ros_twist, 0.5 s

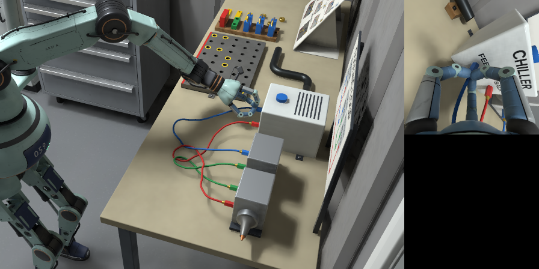R 727 344 58, 91 1 -41, 21 -87 44, 3, tips 0 -10 132, 5 3 129, -11 7 132. Base. Camera 839 -858 1053, -18 70 -69, 96 28 4

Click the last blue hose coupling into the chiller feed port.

twist: {linear: {x: -0.019, y: 0.000, z: 0.001}, angular: {x: 0.00, y: 0.00, z: 0.00}}
gripper: {position: 0.000}
thumb: {thumb_x: 0.000, thumb_y: 0.002, thumb_z: -0.002}
index: {index_x: -0.006, index_y: -0.004, index_z: -0.005}
middle: {middle_x: 0.005, middle_y: -0.004, middle_z: -0.005}
cmd_vel: {linear: {x: 0.000, y: 0.000}, angular: {z: -0.001}}
